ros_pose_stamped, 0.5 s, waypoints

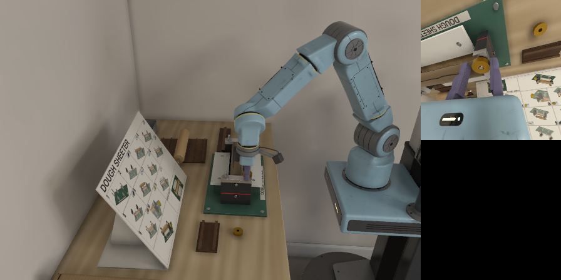R 496 206 127, -1 -1 -100, 8 100 -1, 38. Base. Camera 521 1126 783, 8 -86 -50, -100 -9 -1
pose: {position: {x: 0.4960, y: 0.2062, z: 0.1266}, orientation: {x: -0.040, y: -0.999, z: 0.003, w: 0.003}}
gripper: {position: 0.0379}
base: {forward: 0.0000, left: 0.0000, turn_left: 0.000}

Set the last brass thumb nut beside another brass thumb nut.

pose: {position: {x: 0.5115, y: 0.1935, z: 0.1267}, orientation: {x: -0.592, y: -0.806, z: 0.001, w: 0.004}}
